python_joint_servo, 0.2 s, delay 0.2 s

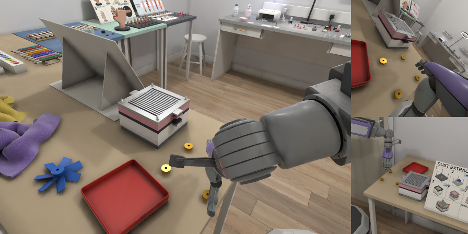R joints -39 70 17 -36 -83 115, 470 201 825, 0 0 -100, 39 -92 0, 93, tips 15 -37 106, 21 130 99, 4 131 104, -13 126 104, -32 120 82. Torso joints 695. Base. Camera 391 517 1216, 40 -71 -58, -85 -52 5
arm.servo_j([-0.686, 1.225, 0.017, -0.621, -1.456, 2.000])
arm.gripper.move(0.093)
arm.move_thumb(0.015, -0.037, 0.106)
arm.move_index(0.021, 0.130, 0.099)
arm.move_middle(0.004, 0.131, 0.104)
arm.move_ring(-0.013, 0.126, 0.104)
arm.move_little(-0.032, 0.120, 0.082)
torso.move(0.695)
base.move(0.000, 0.000, 0.000)

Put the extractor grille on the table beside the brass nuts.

arm.servo_j([-0.679, 1.251, 0.013, -0.637, -1.436, 1.926])
arm.move_thumb(0.015, -0.028, 0.113)
arm.move_index(0.021, 0.120, 0.109)
arm.move_middle(0.004, 0.120, 0.114)
arm.move_ring(-0.012, 0.119, 0.112)
arm.move_little(-0.028, 0.112, 0.090)
